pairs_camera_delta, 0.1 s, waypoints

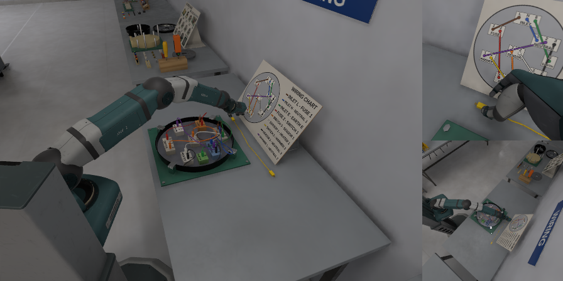R 119 -130 1274, -14 37 92, 96 -18 22, 15, tips 15 26 124, 15 69 125, 6 44 74. Base. Camera 766, 0 -76 -65

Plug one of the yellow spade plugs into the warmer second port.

position x=+0 y=+3 z=+2 rotation rx=+0.2 ry=+0.1 rz=+0.0 grip=+1 thumb thumb_x=+0 thumb_y=+0 thumb_z=+0 index index_x=+0 index_y=+0 index_z=+0 middle middle_x=+0 middle_y=+0 middle_z=+0 | base forward=+0 left=+0 turn_left=+0.0
